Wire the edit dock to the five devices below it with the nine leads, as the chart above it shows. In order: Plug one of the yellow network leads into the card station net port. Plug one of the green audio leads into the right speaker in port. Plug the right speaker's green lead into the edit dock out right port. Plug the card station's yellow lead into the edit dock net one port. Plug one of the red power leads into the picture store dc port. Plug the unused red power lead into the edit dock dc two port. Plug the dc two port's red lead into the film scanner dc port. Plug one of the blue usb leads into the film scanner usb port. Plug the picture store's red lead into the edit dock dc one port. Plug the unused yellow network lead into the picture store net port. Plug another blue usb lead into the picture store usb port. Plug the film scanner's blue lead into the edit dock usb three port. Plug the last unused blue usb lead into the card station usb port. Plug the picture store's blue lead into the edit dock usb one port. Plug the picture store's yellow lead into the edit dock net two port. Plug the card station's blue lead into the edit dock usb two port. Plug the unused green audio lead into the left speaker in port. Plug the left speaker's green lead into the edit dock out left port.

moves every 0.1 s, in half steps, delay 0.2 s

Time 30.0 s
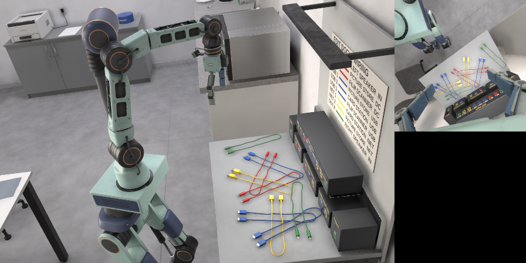C534 R496674572500600500532500595138e416608535

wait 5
Re505500491
hold
hold
hold
hold
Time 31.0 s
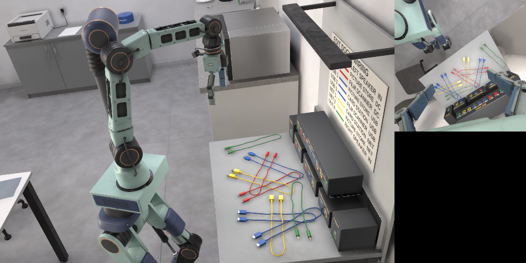C534 R496674572500600500532500595138e417608534

B501503504
B504508514
B507516526
B509523537
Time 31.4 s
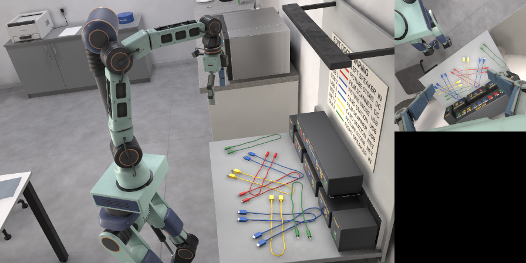C534 R496674572500600500532500595138e417608535

B510528545
B512532552
B512532554
B512532553
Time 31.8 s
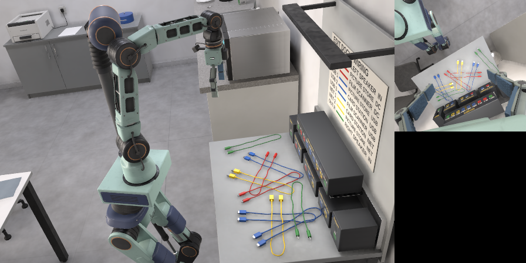C534 R498674590500600500522500598138e423608544

B512530550
B510526542
B508520534
B505514523
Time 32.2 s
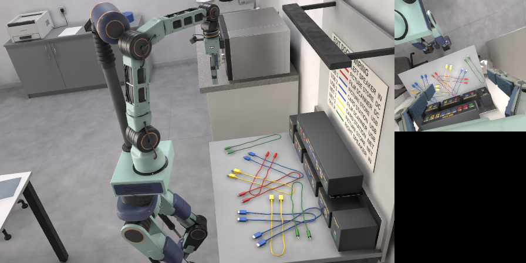C534 R496674618501600500506500600138e430608560

B503506511
hold
hold
hold
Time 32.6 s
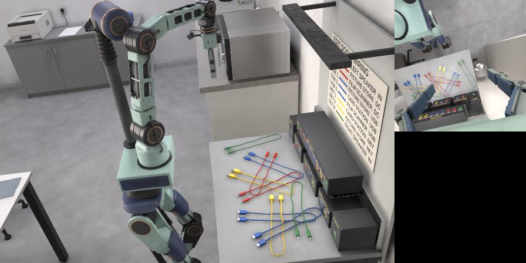C534 R494674631501600499498501600138e432608568

hold
hold
hold
hold
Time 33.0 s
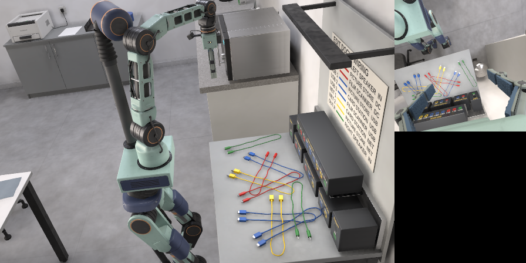C534 R494674630500600500498500600138e432608568

R507502498501500498500
R521506494501502496500
R536512488502504491500
R552516484503506487500
R566518477504506483500
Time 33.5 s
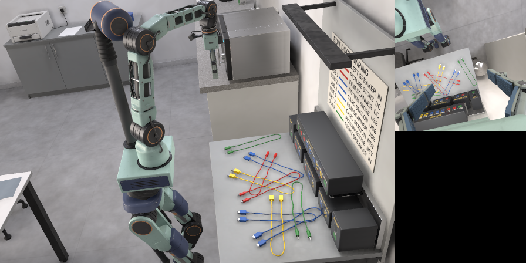C534 R496674629502600500499500600138e432608568

R578520469507506480500
R591520459506506474500
R599518450506506471500
R601518441503506469500
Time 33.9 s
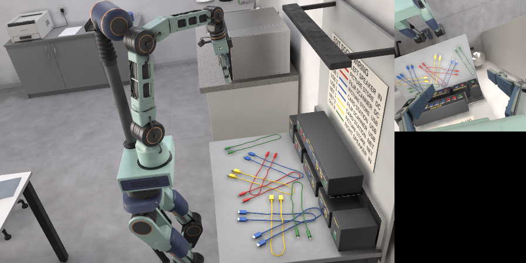C534 R512679623516599504503496600138e432607567

R602514434503506466500
R599510429503504466500
R595506420500504466500
R590504417498502465500
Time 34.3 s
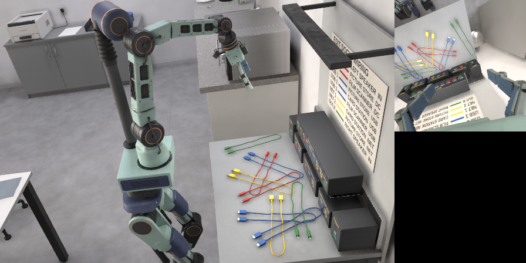C534 R534683610538592505506492599138e432607564

R579500420497500466500
R571496418494498466500
R560494422493498468500
R546494432495498472500
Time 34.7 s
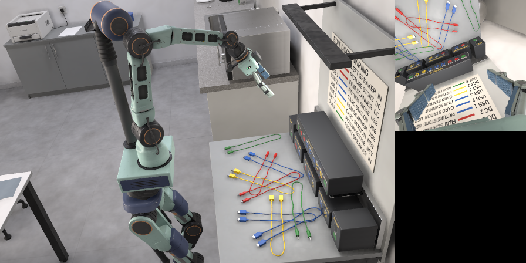C534 R551683595557582504505492600138e431607562

R537494437495496475500
R529492443495496478500
R523492454495496481500
R515494463494498485500
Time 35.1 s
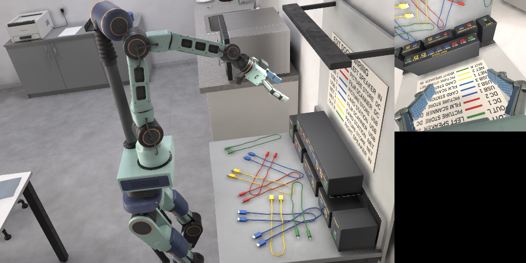C534 R562682579572569502501496600138e430607560

R510496472496498489500
R508496481498498493500
R505498488498500496500
hold
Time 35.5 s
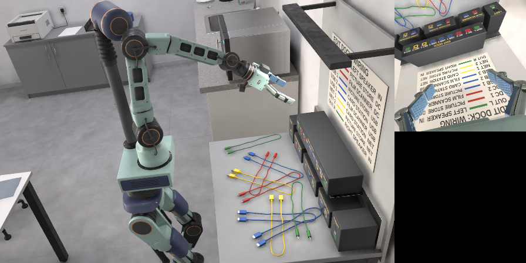C534 R566681571580560502498499600138e429607558

hold
hold
R496528492499500504460
R492558485498500512460
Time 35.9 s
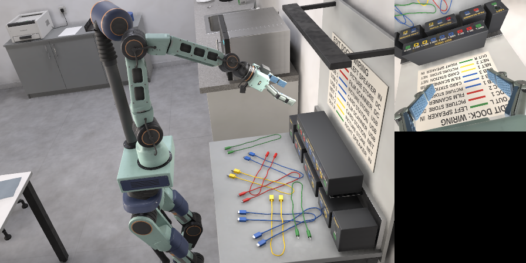C534 R566681570581559502498500600138e429607558

R489582478499500517460
R488598474499500520460
R486604473501500521460
R485602474501500521460
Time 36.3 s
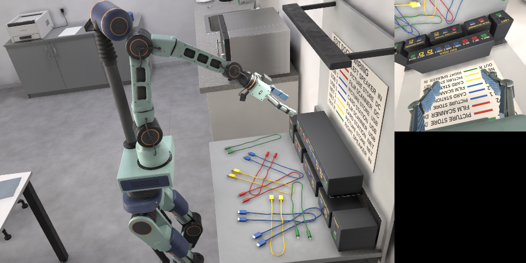C534 R564695566575566501498500600106e433607559

R485602472499498520460
R485598474499498520462
R488584477499500517500
R490566484500500513500
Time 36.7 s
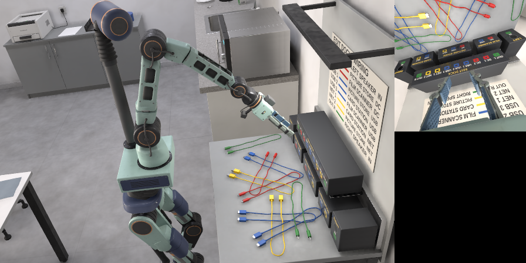C534 R561717560564577501498500600048e445610559

R494534492499500507500
hold
hold
hold
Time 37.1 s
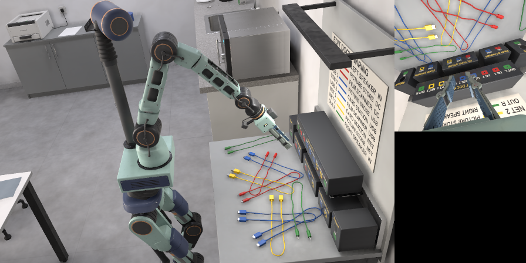C534 R559729557558582501498501600032e454613556

R501500498
hold
R498506496502494501500
R496518489500484503500
R497526482499476504500e515510442
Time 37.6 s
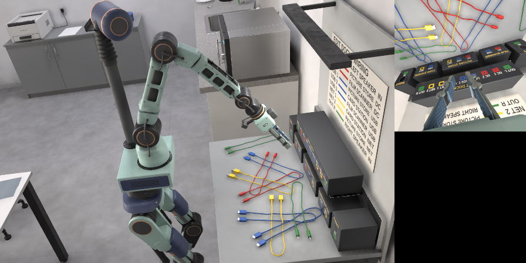C534 R559729557557582501497501600032e454613557

R495532481501468506500e519516427
R492538478501460506500
R490544471499456507500
R490548465498448506500
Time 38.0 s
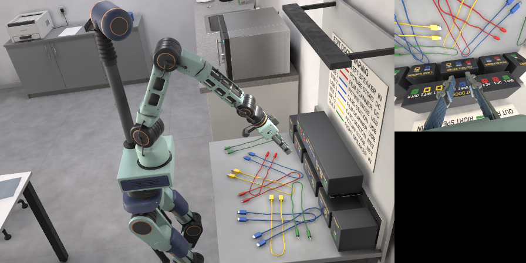C534 R558735553553584512477501597032e457615545

R488554464498444506500
R488558461496442507500
R487558463494442508500
R485560462492440506500
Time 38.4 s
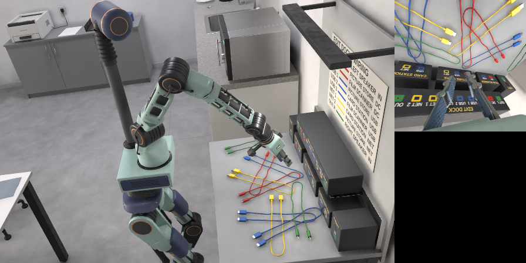C534 R556747546540587528442500581032e463624522

R486560460493442505500
R486560460493442505500
R488558461492444504500
R490550468490452502500
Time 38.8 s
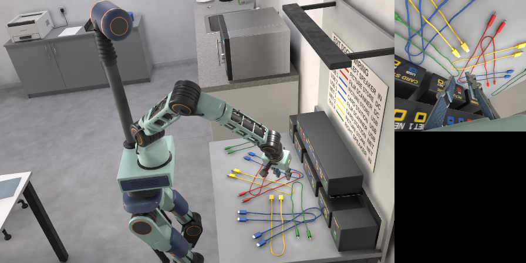C534 R553760537520590538412500548032e470638508

R491538477492462501500
R495520488494480501500
hold
R500500500500500500500
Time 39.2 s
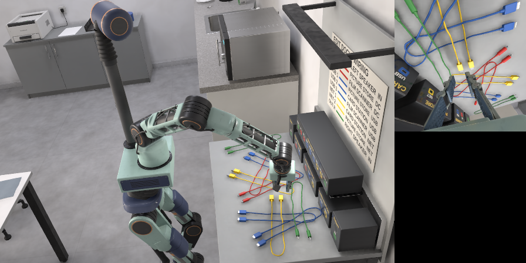C534 R550769531506593537401500516032e476650503

R500500500
hold
R500504500
R499522504500502500500
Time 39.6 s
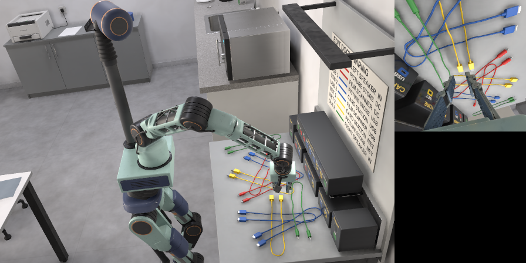C534 R550770531505593537401500515032e477651503

R498542506
R498550506500502500500
R498546506
R500542503498502499500
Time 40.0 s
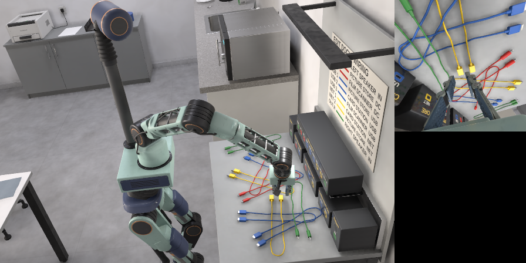C534 R550776531506593537401500516032e478654502

R500538500
R498522499
hold
R500508500500500500490
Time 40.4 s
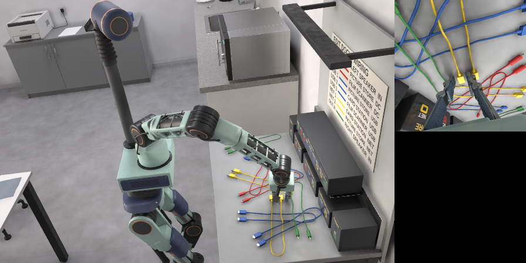C534 R550784532506593537401500517032e481659501

R500508500500500500490
R500508500500500500490
R500508500500500500490
R500508500500500500490
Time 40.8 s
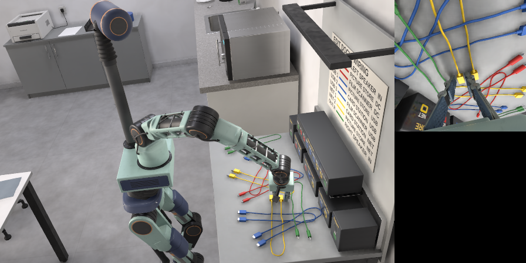C534 R550784532507593537401500517022e481659501

R500508500500500500491
R500508500499500502491
R500508500499500502491
hold
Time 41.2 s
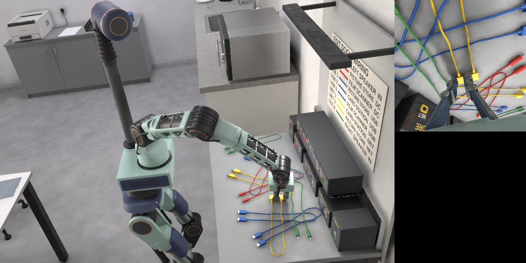C534 R550784532507593537401500517017e481659501

hold
R500478500
R501448498500502500500
R506430490500514500500
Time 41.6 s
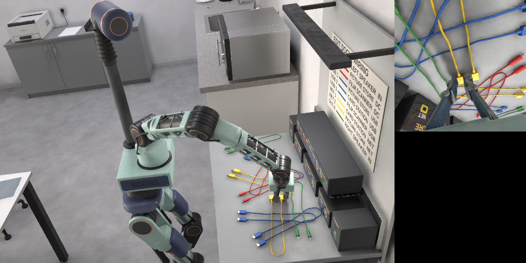C534 R550784532506593537401500517017e481659501

R512436476502530501500
R521458463502548501500
R525478451502560501500
R528490445501568498500
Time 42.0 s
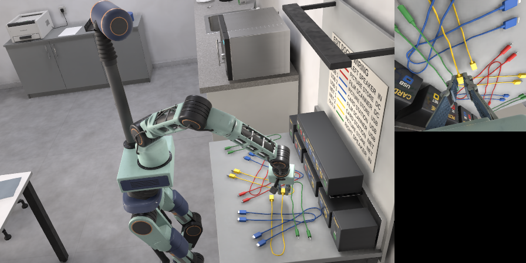C534 R551772529511593535404500528017e476650503

R529494443500570497500
R528496445498568499500
R526498446500566500500
R526502446500568500500
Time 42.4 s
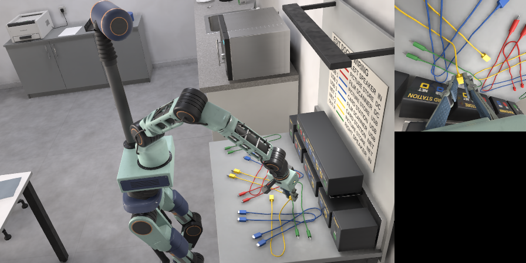C534 R558768516529592525434500575017e473645505

R526502446498566499500
R525510451498562499500
R525520458498554499500
R533530476499532502500
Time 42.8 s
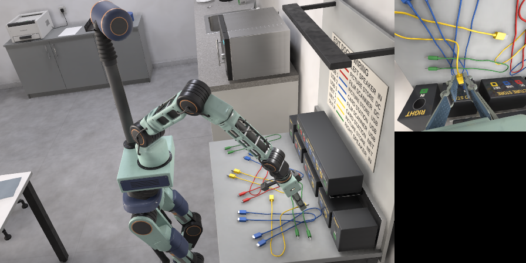C534 R563768506537592511473500596017e477641512

R540534492
R527522499
R508506499498500499500
R500498500
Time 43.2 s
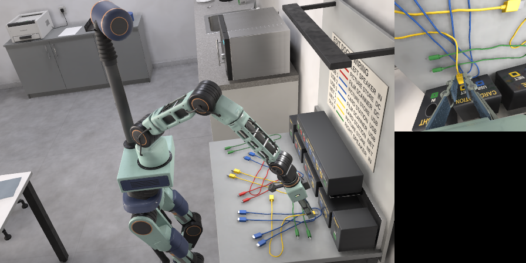C534 R570774500538592501499500600017e485646518

hold
R502502501
R510502501
R518504500
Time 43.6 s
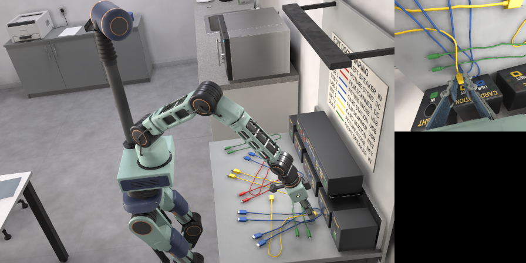C534 R571775500539592500499500600017e486647519

R523506501501500498500
R523506501500500497500
R516508500
R514508499
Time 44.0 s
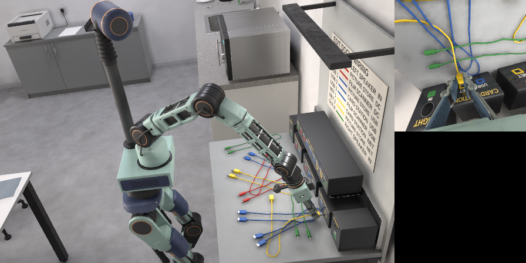C534 R575776500539592501499500600017e488649519

R518504500
R523500501
R520502501
hold
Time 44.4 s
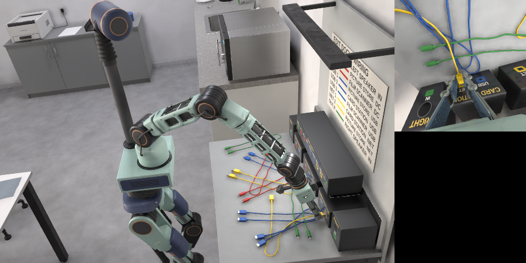C534 R578777500539592500499500600017e490652519

hold
R514502502
R520502501
R524502502
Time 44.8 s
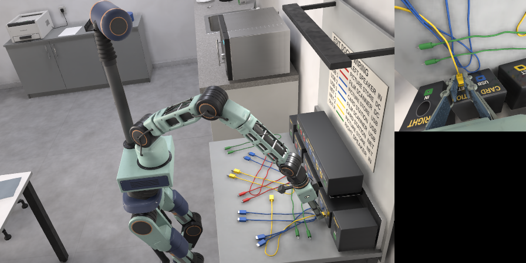C534 R579777500539592500499500600017e491653520

R526502501
R520502501
hold
R512502502
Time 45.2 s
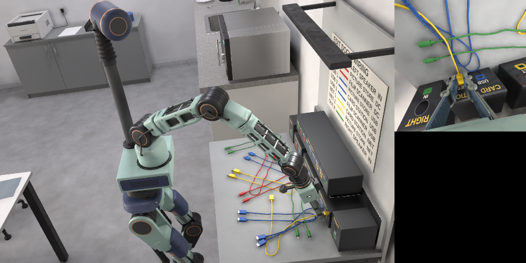C534 R580777500538592500499500600017e492654520

R504502501
R500502500
R499502502
hold
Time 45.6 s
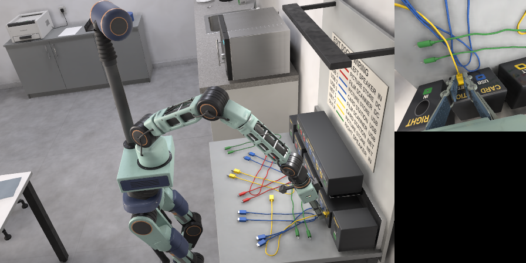C534 R580777500539592500499500600017e491653520

R499502502
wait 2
R499502502502500501510
R500502500
hold
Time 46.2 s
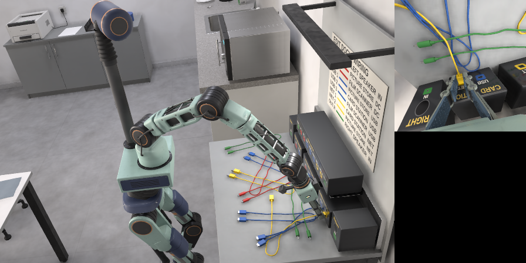C534 R580777500540592500499501600017e491653520

hold
R500498500
hold
hold
hold
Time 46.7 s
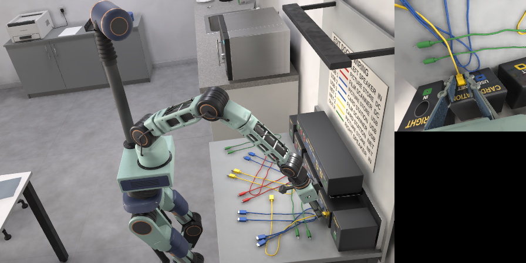C534 R580777500539592501499500600027e491653520

R493476499
R483454499500504500500
R478454495500524500500
R476474491499546502500
R475490490500560503500
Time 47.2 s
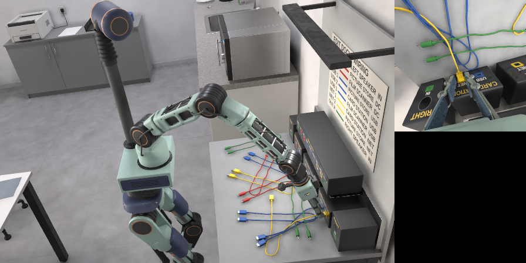C534 R579772500540592500500500600027e489649521

R472498487500566503500
R472500484499566502500
R473500485499568502500
R472500484499568502500
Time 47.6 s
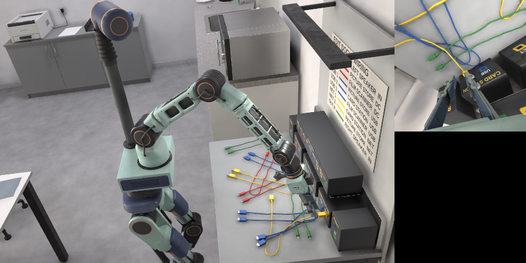C534 R573768498536592485540499592027e491643536

R472500484499568502500
R473500485499568502500e529544587
R472502487500568503500e528552576
R472502487500568503500e524552556
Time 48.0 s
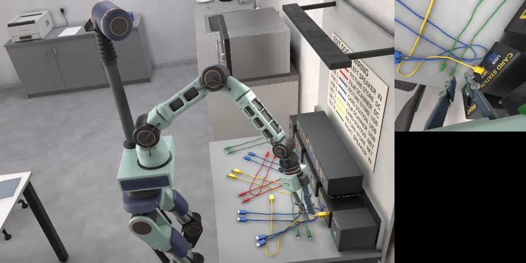C534 R567768494524592470580499560027e497647556

R470502486499566502500
R475502490499558502500
R481500492500546500500
R488500493500528500500
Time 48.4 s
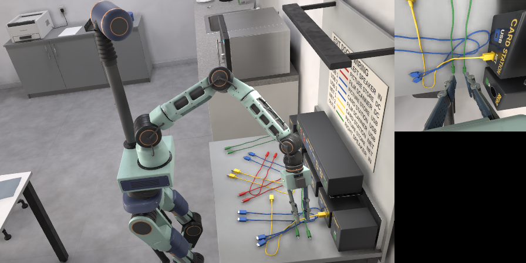C534 R560768491505593463599500513027e502657568

hold
hold
hold
hold
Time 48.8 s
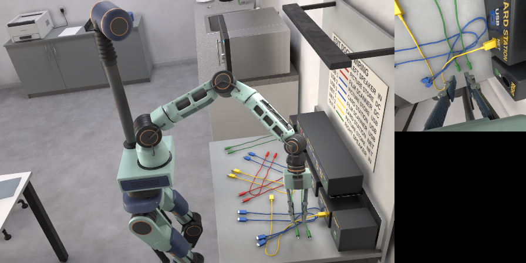C534 R557768490496593463600500490027e504662569

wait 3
R497524495508498499500
R494546492514496499500
R492554491514496499500
R495550496511498499500
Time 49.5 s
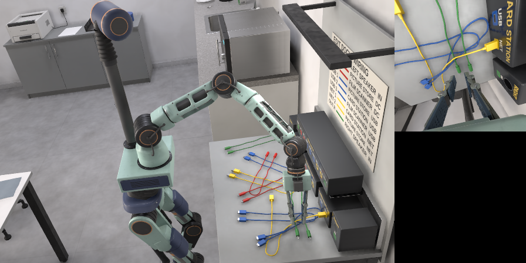C534 R557771489497594466600500491027e504662567

R498544499
R498538499
R500522500
R500506500
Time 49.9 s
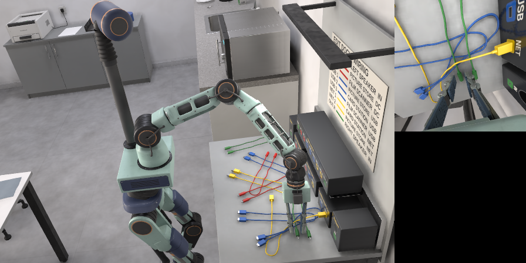C534 R556781488498596472600500493027e506666560

R500506500501500498490
R500506500500500500490
R500506500500500500490
R503504500500500500482
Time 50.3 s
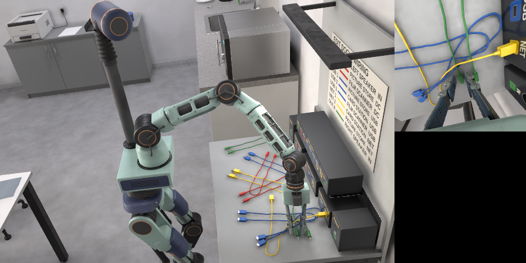C534 R556783488498596472600500493023e506667559

hold
hold
hold
hold
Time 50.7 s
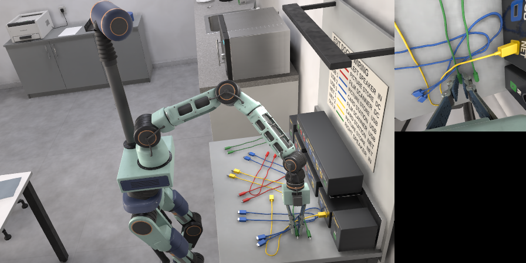C534 R556783488498596472600500493012e507667559

hold
hold
R500474500500498500500
R499448494500494500500
R497444482500474500500
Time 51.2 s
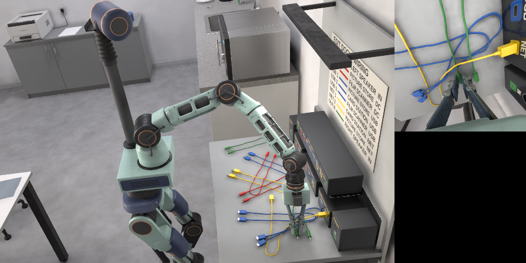C534 R556784488498596472600500493012e507667559

R494462466500454500500
R491480458500442500500
R489490454500436500500
R490496453501434498500
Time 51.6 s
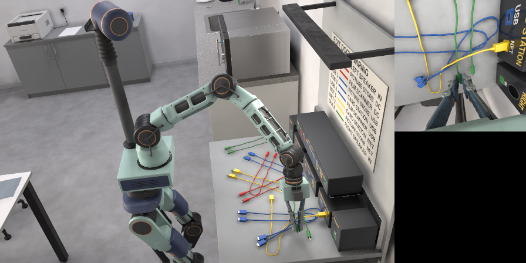C534 R555774485503596472599500512012e503657556

R493498452503434500500
R492496454500434500500
R495494456498432499500
R510484475498432496500
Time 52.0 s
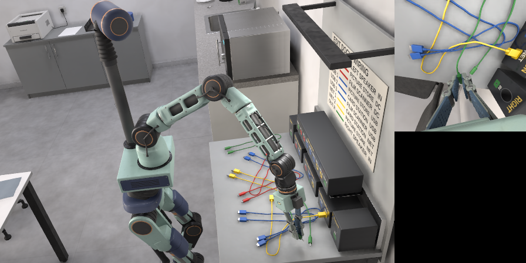C534 R553773475516596478582500557012e495649538

R531474494498434490500
R545476512495436488500
R553490518494438485500
R553512521497442485500
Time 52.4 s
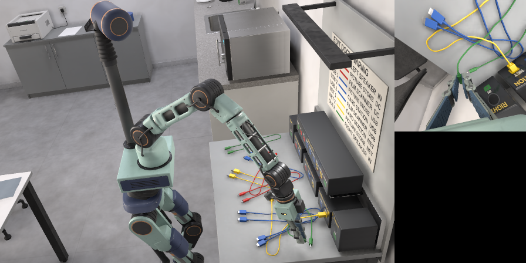C534 R556770469528595487544500590012e486645521

R548528517500452487500e489542441
R545534509501474493500e511548468
R543534505501492496500e523546488
R526522503
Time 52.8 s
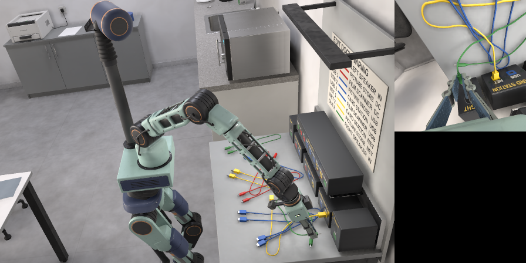C534 R567771473540592498503500600012e481650508

R507508501
hold
hold
R518504500499498502500
